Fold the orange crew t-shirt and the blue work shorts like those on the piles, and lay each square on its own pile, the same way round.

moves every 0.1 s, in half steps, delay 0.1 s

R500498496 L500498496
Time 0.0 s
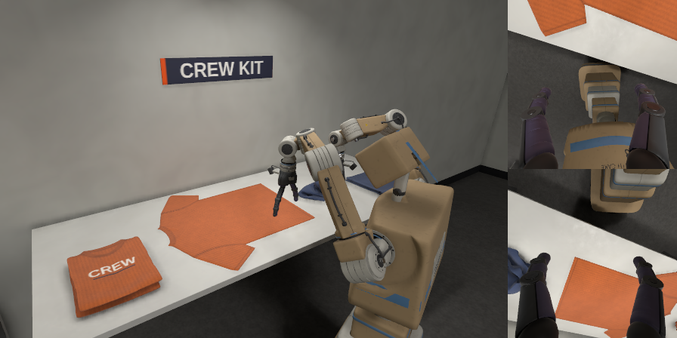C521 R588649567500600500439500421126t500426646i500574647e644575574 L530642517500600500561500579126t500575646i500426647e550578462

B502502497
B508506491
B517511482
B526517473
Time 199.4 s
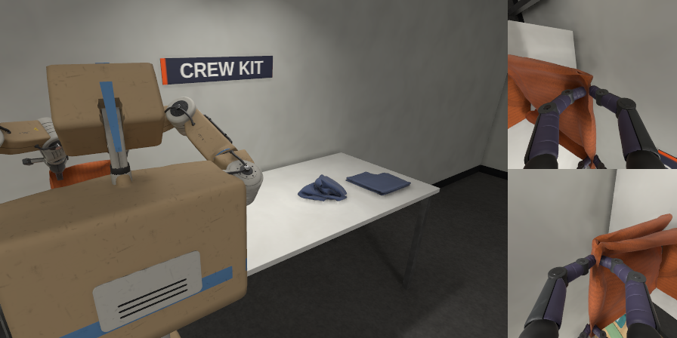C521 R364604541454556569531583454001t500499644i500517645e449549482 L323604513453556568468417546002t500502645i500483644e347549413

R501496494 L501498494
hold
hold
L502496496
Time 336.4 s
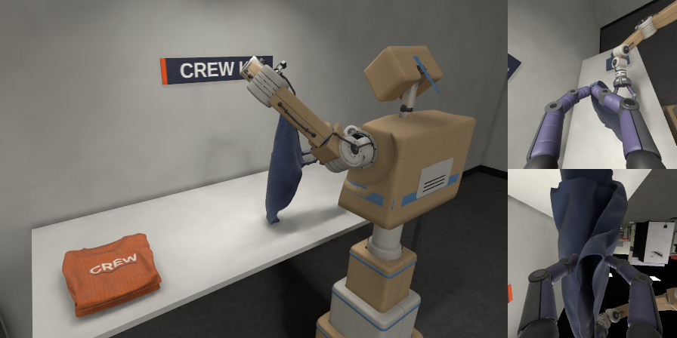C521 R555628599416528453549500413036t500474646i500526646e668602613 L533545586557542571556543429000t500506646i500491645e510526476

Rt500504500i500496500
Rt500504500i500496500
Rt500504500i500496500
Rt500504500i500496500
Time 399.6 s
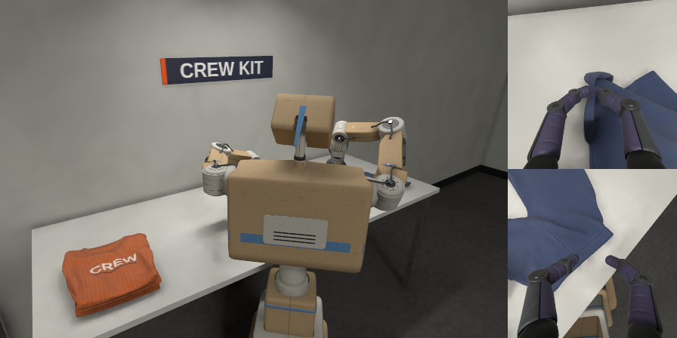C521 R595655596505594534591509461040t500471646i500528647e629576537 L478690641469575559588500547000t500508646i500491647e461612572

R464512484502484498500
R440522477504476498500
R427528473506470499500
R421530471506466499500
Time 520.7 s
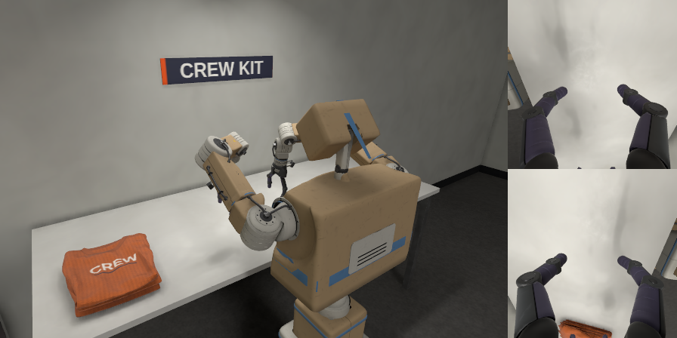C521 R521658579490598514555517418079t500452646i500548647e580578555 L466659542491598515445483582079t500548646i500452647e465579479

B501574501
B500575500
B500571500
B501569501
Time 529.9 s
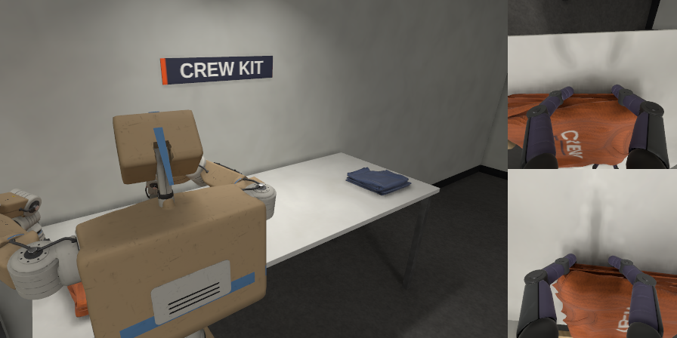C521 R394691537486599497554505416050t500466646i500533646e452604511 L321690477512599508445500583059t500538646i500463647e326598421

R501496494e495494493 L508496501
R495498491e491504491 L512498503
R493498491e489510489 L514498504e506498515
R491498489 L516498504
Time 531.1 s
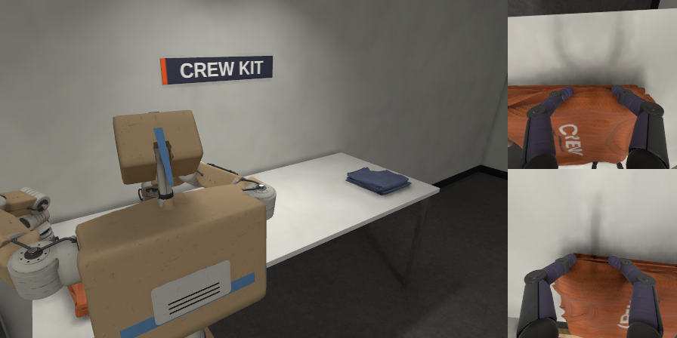C521 R388692532485599497554505416050t500466646i500533646e448604506 L327690480512599508445500584059t500538646i500463647e328598424

R491494489 L517494508
R495494491 L517496508
L515496506
R504498496 L512496503
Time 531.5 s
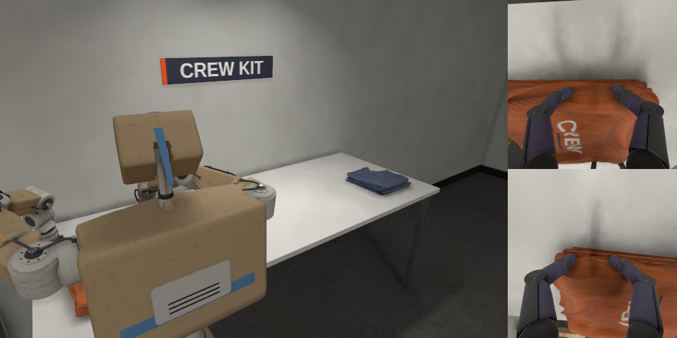C521 R385691531485599497554505416050t500466646i500533646e445606503 L330690482512599508445500584059t500538646i500463647e329598426

L508496501
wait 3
Ri500501501
hold
R510496499 L498496496
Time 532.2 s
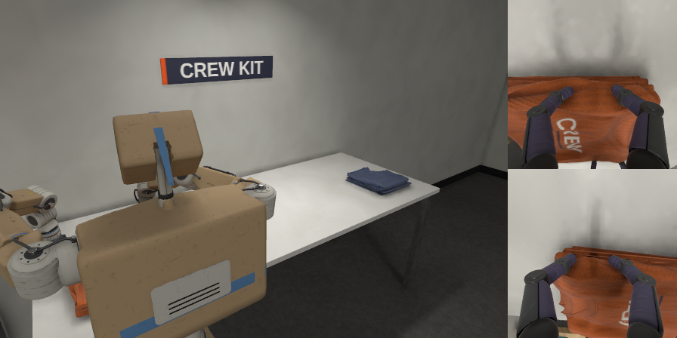C521 R385691531485599497554505416050t500466646i500533646e445606503 L331689483512599508446500584059t500538646i500463647e329598426

R514496502 L495496491
R517498506 L487496488
R521496511 L484498486
R525496511 L482498484
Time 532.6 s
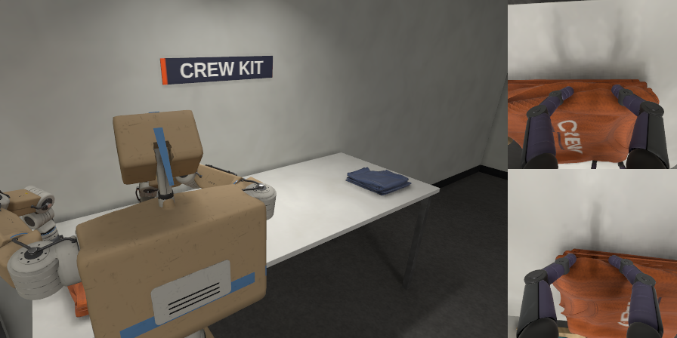C521 R387691532485599497554505416050t500466646i500534647e446605505 L329689481512599508446500584059t500538646i500463647e329597425

R527496511 L482496484
R523496509 L484496486
R521496509e505510509 L484496486500498500500
R519498506 L487498488
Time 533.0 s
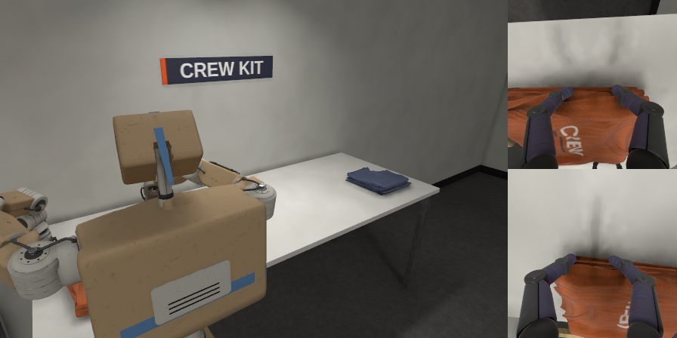C521 R390691534485599497554506416051t500466646i500534647e450602508 L325689479512599508446500584059t500538646i500463647e327597423

R516498504498500500500 L491498491
R512498501
L500496496
hold
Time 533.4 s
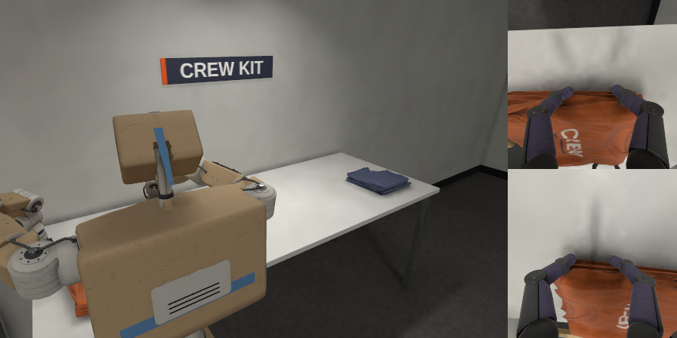C521 R392691535485599496554505416051t500466646i500534647e451603510 L323690477512599508445500583059t500538646i500463647e326598422

hold
R504498496500500502500 L504500498
R504500496499500506500 L504506496
R504502496499500510500e516512518 L506510497
R504502498497502512500e522518521 L508514497
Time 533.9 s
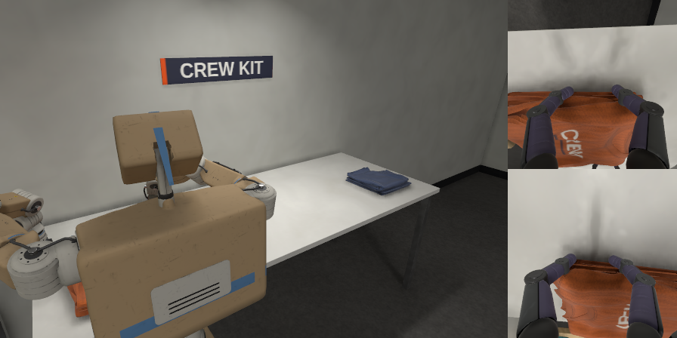C521 R392691535484599496554506416051t500466646i500534647e452603511 L323690477512599508445500583059t500538646i500463647e326598422

R502502496496502514500 L510514497
R501502494496502516500 L512514497
R495496491496500514500 L514506502
R491498489497500510500 L516502504500502502500
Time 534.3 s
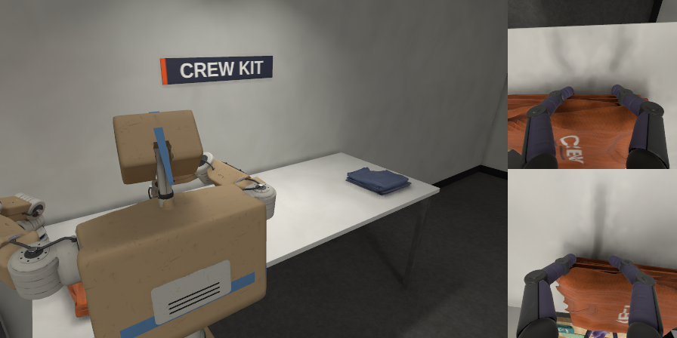C521 R391692535475597494553509415051t500466646i500534647e459604517 L324694477512599508445500583059t500538646i500463647e326600422

R489496489499500506500 L517496506
R489496489 L519494508
R489496489 L519492510
R487496486 L519492510
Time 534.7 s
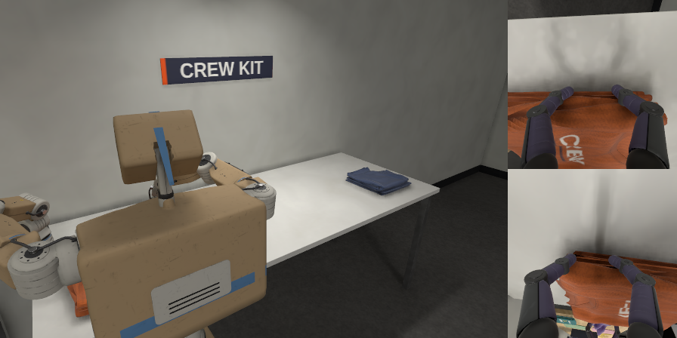C521 R389692533470595493552510415051t500466646i500534647e460605518 L327694478511599507446500584059t500538646i500463647e327600423

R489494489 L517488508
R489492487 L515486506
R489490489 L513482506
R489490489 L513482506
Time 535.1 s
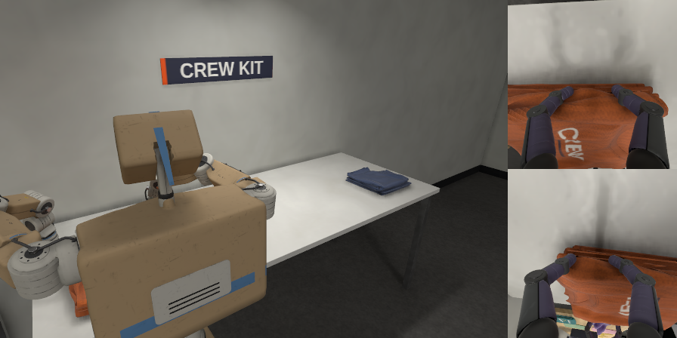C521 R386691531470595493552510415050t500466646i500533647e457605516 L330693480511599508445500584059t500538646i500463647e328599425

R489490489i500500499 L515484506
R489490489 L515486506
R489492489 L517488508
R489492489 L519488508
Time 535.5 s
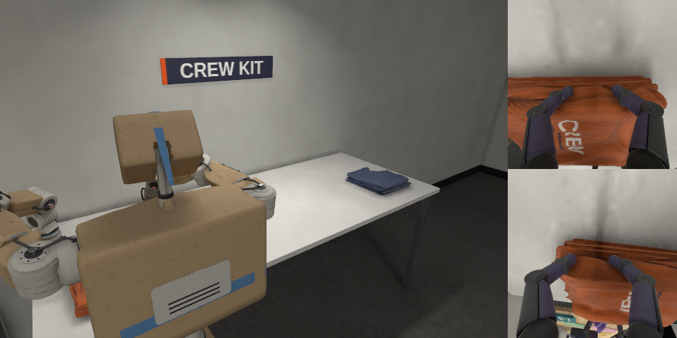C521 R383690529470595493552510415050t500466646i500533646e454605513 L332690482511599507445500584059t500538646i500463647e329598426

R491494489 L519490508
R491494489 L515492506
R495496491 L511496505
R499496494 L510496503
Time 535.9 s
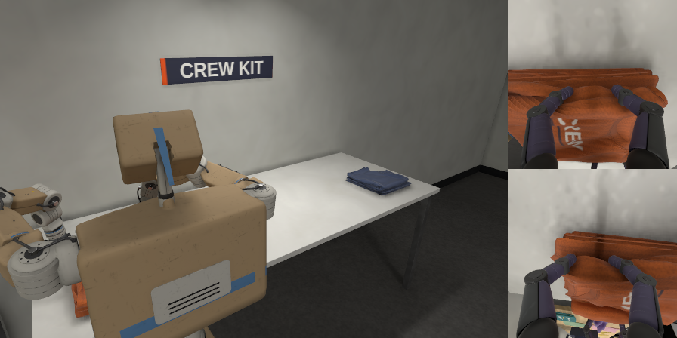C521 R380689527470595493552510415050t500466646i500533646e451605510 L335689484511599507446500584059t500538646i500463647e330597427

R502496496
hold
R504496496 L504498498
hold
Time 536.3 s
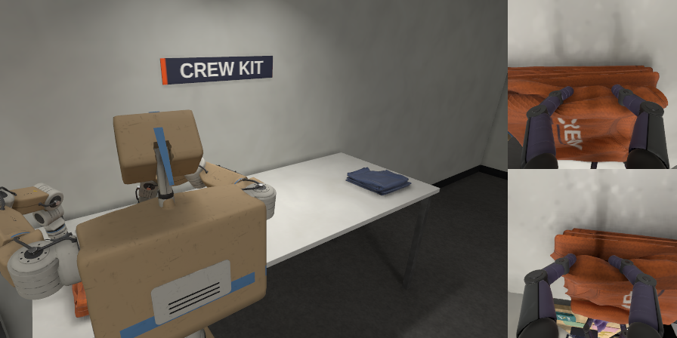C521 R379689527470595493552510415050t500466646i500533646e450605510 L336688484511599507446500584059t500538646i500462647e330597428

hold
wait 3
R515498506t500494500i500506501 L495496493t500506500i500493499
R527498513t500482500i500518501 L486496486t500518500i500479499
R538498521t500475500i500527500 L474496479500498500500t500521500i500474499
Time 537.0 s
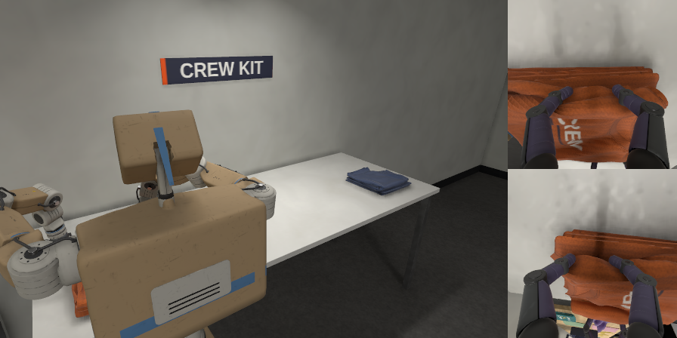C521 R380689527470595493552510415056t500464646i500536647e451605510 L335689484511599507446500584065t500541646i500460647e330597428

R547496526t500478500 L467496474t500517500i500482500
R549490526498502500500 L463490470i500493500
R548480522 L465480470
R543468511 L473466473
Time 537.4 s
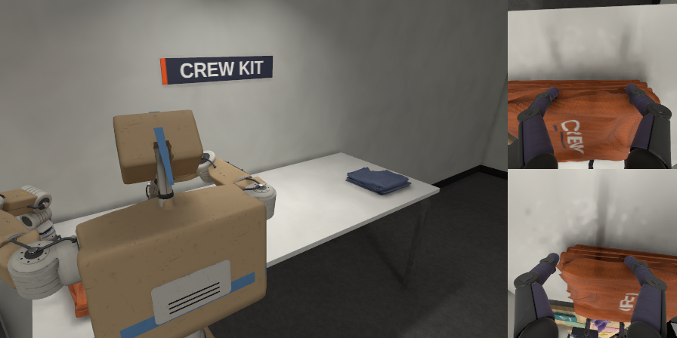C521 R388688533470595493551510415104t500439646i500560647e459603517 L328688479511599508445500583106t500561646i500439646e327597423

R534456502 L486456478
R525448493502500498500 L498450482500500502500
R518446484502500496500 L506448485500500504500e503466488
R513446477505498493500 L512446487499500506500e507464493
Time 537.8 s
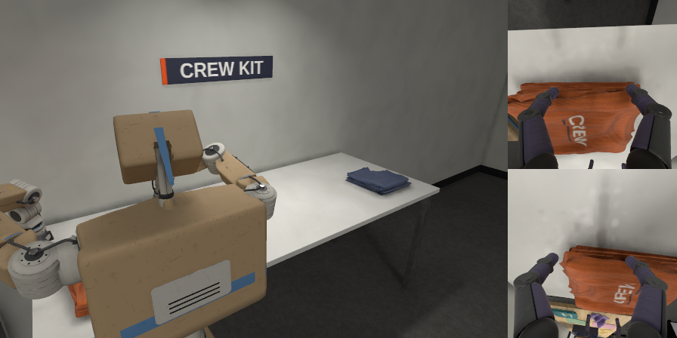C521 R394679533470595494551511415106t500438646i500561646e466597522 L325679475511599508445499583106t500561646i500439647e325592418

R511448473507500491500 L517448490499500508500e510466497
R508452467507500491500 L523452495499500508500
R504456462507500491500 L527454497499500508500
R501456460505500491500 L530456502499500508500
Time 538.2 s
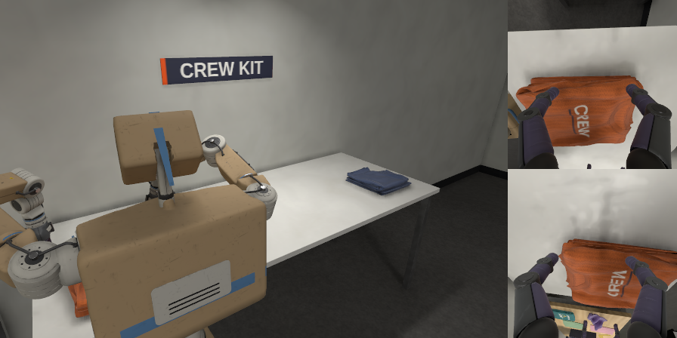C521 R395669528476597499552512415106t500438646i500561646e466589519 L328670473505600508445496583106t500561646i500439647e326585415

R497458459505500493500 L532460502499500506500
R493462455507500493500 L538462504499500506500
R491466453507500493500 L539464507499500506500
R487468452505500493500 L541468509499500506500e528470521
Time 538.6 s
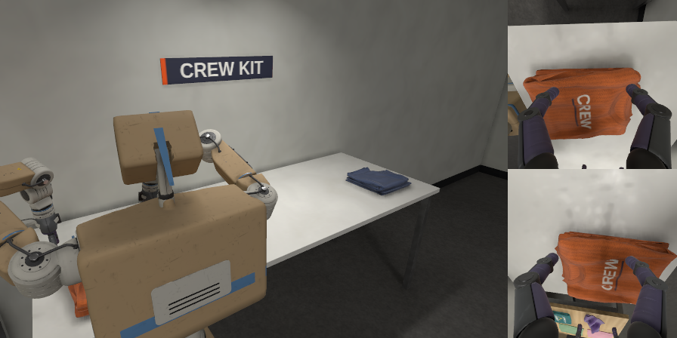C521 R394662519481598503553513416106t500438646i500561646e462582514 L334662474500600508445494583106t500561646i500439647e328580415

R487472454505500495500 L541470511499500506500e532466522
R487476456505500495500 L541474511e530472522
R489480460 L537480510500500504500
R490484469502500496500 L529484507
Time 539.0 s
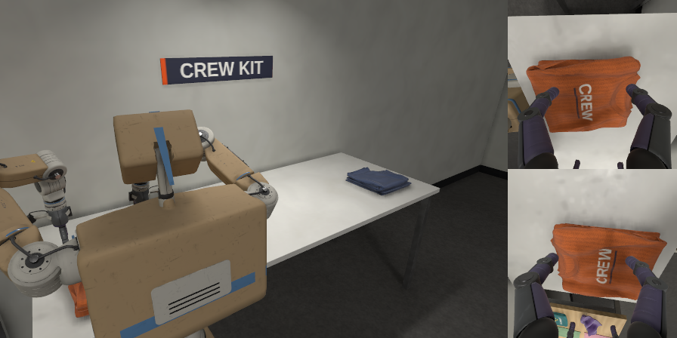C521 R391657510485599507553514416106t500438646i500561646e456578506 L342657476497600508445492583106t500561646i500439647e334573419

R492488479 L521488507
R497492488 L514492504
hold
R504498498 L504496498
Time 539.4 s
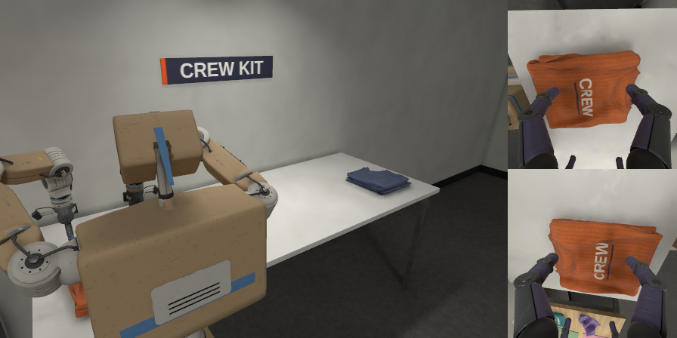C521 R389655506486599508553514417106t500438646i500561646e453577501 L345655478496600508445491583106t500561646i500439647e336572421

hold
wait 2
R502498500
R502498502
hold
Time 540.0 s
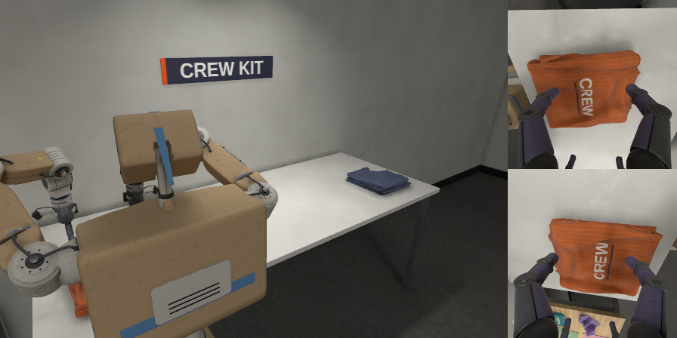C521 R389655506486599507553514417106t500438646i500561646e453577501 L345655477496600508445491583106t500561646i500439647e336572421

hold
hold
R504504498t500512499i500488500 L498504504t500488500i500512500
R506512501498500498500t500509501i500488502 L491512509498500500500t500491501i500511502
R508522501496500498500t500504499i500496500 L482522512496500500500t500496500i500503500
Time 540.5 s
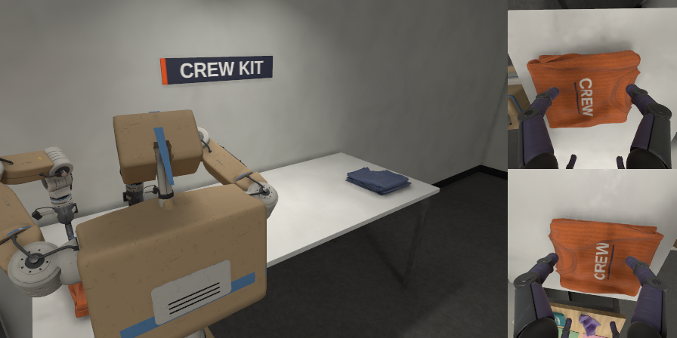C521 R389655507486599507553514417102t500441646i500559646e453577501 L345655478496600508445491583102t500559646i500441647e336572421

R508526501494500497500t500502500i500497500 L478528516496500500500t500496500i500504500
R508530501494500497500t500509501i500480499 L478532516496500500500t500497499i500502499
R508532503495498495500t500499500i500497500 L480532516t500500499
R508534501495498495500t500502500 L482534514498500498500t500499500i500502500
